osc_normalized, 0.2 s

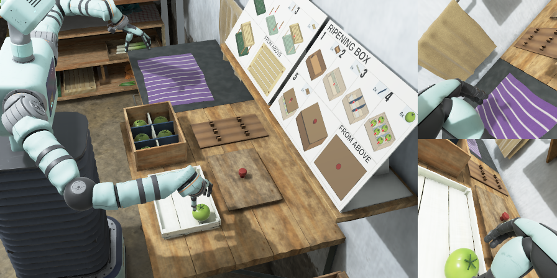R 558 -382 90, -1 0 -100, 61 79 0, 60, tips 12 3 105, 18 75 105, 3 76 105. L 395 363 258, 1 -1 -100, -100 -9 0, 81, tips 12 8 104, 18 -87 105, 3 -87 106. Base. Camera 438 -1366 1149, 12 77 -63, 99 -15 0

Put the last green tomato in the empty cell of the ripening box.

[0.019, 0.005, -0.090, -0.013, -0.010, 0.001, -0.57, 0.000, -0.016, 0.000, 0.000, 0.023, 0.000, 0.000, 0.018, 0.000, 0.000, 0.000, 0.000, 0.000, 0.000, 0.000, -1.00, 0.000, 0.000, 0.000, 0.000, 0.000, 0.000, 0.000, 0.000, 0.000, 0.000, 0.000, 0.000]
